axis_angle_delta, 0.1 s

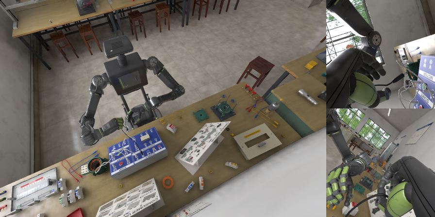R 443 -164 1148, -10 65 -75, -13 74 66, 0, tips 16 42 107, 20 51 108, 7 45 63, -10 43 56, -22 42 51. L 398 -110 1037, 58 -70 -40, 75 66 -7, 25, tips 15 -26 124, 21 -67 125, 4 -67 125, -12 -67 121, -27 -69 109. Base. Camera 942 -69 2018, -48 18 -86, 43 90 -4

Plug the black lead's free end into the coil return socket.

right position: 0.4 -1.7 0.0; rotation: 0.01 0.03 1.00 5.0; thumb: 0.3 1.2 -0.7; index: 0.2 -1.2 -0.8; middle: 0.0 0.0 0.0; ring: 0.0 0.0 0.1; little: 0.1 0.0 0.0
left position: 0.1 -1.4 0.5; rotation: -0.63 -0.60 -0.49 2.7; gripper: 2.6; thumb: 0.0 0.0 0.0; index: 0.0 0.0 0.0; middle: 0.0 0.0 0.0; little: 0.0 0.0 0.0
base: 0.0 0.0 0.0
